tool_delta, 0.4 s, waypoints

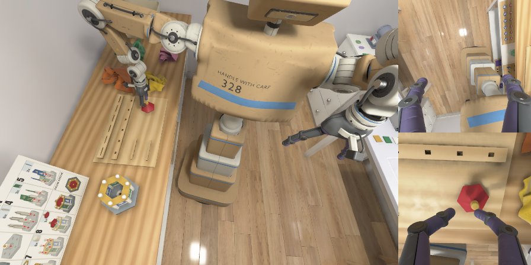R -233 872 691, 0 100 1, 7 -1 100, 32, tips 0 -24 146, 0 24 147. L 349 438 216, 0 100 0, -97 0 23, 126, tips 0 75 146, 0 -74 147. Base. Camera 972, 7 86 50, 100 -8 0

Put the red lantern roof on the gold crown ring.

R499518504501500499501t500499500 L501499500500500500500 B500500500
